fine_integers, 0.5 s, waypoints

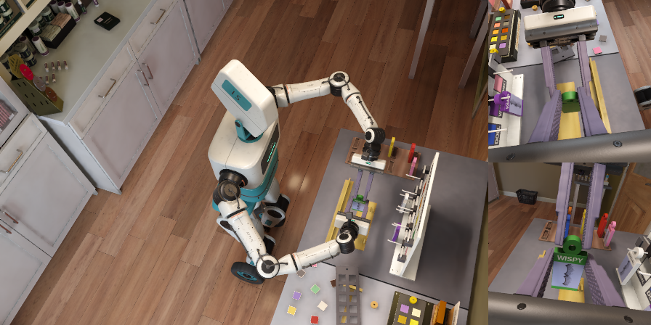R 522 -19 195, 2 92 -38, 100 -2 0, 50. L 522 -14 233, -1 -64 -77, -100 2 -1, 27. Base. Camera 590 -928 1897, -29 47 -83, 93 35 -13
52182,-1872,19473,-15107,-14820,-10122,5049,52177,-1423,23329,17979,-18363,6583,2688,0,0,0

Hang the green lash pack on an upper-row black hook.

52172,-1900,19490,-15133,-14806,-10131,4751,52199,-1410,23358,17979,-18363,6591,3877,7,3,1
